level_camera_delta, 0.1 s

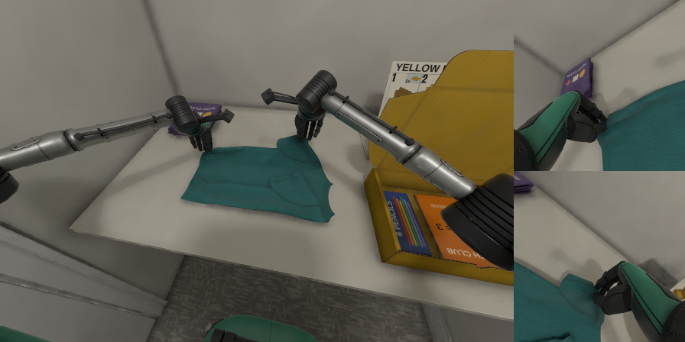R 125 371 478, 1 100 0, 24 0 97, 0, tips 16 43 123, 21 58 125, 4 56 125, -13 52 122, -28 54 110. L -177 419 495, -1 100 2, 13 2 -99, 0, tips 17 -42 124, 21 -56 127, 4 -50 124, -12 -47 122, -27 -49 109. Base. Head 11 39. Camera 470, -2 74 68, 100 3 0

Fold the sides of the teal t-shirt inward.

R497494486499500500500t501511495i500489496m500496499r500499500l500500500 L499497494500507500500t501484493i499514495m501502499r500500500l500500500 B500500500
